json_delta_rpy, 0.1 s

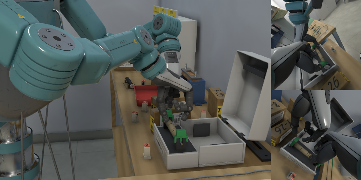R 478 23 112, 0 0 -100, 93 36 0, 19, tips 15 23 124, 15 70 125, 6 44 75. L 452 94 129, 0 0 -100, -35 94 0, 12, tips 15 -28 124, 15 -66 125, 6 -44 74. Base. Camera 543 -722 422, -21 93 -30, 98 22 -2

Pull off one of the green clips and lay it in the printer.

{"right": {"position": {"x": -0.7, "y": 0.7, "z": -9.2}, "grip": 0.17, "thumb": {"thumb_x": 0.2, "thumb_y": 3.9, "thumb_z": 0.0}, "index": {"index_x": 0.1, "index_y": -2.2, "index_z": 0.0}}, "left": {"position": {"x": 0.0, "y": 0.3, "z": -8.1}, "rotation": {"roll": -0.5, "pitch": -0.4, "yaw": 0.0}, "grip": 0.11, "thumb": {"thumb_x": 0.1, "thumb_y": -2.3, "thumb_z": 0.0}, "index": {"index_x": 0.2, "index_y": 3.6, "index_z": -0.2}}}
